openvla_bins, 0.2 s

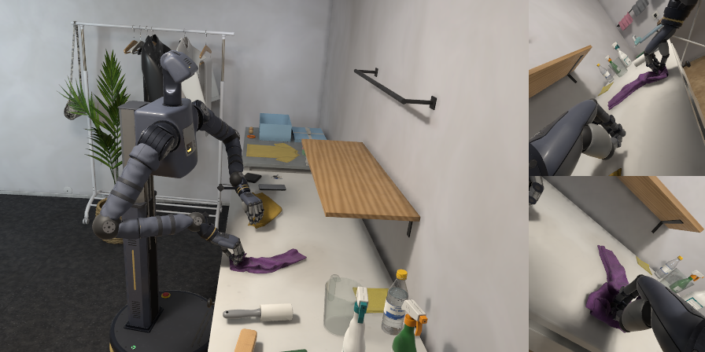R -115 324 1729, 20 92 34, 98 -19 -7, 0, tips 14 47 121, 22 55 125, 4 54 124, -13 50 122, -28 53 109. L -54 203 1977, 15 99 1, -52 7 85, 0, tips 11 -42 121, 22 -48 125, 3 -51 126, -13 -51 122, -27 -53 109. Base. Camera 1042, 6 -93 -35

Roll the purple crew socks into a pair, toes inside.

128 128 129 128 119 153 0 128 127 128 128 129 128 128 128 128 128 127 128 128 128 128 128 128 128 128 128 128 0 128 128 128 128 128 128 128 128 128 128 128 128 128 128 128 128 128 128
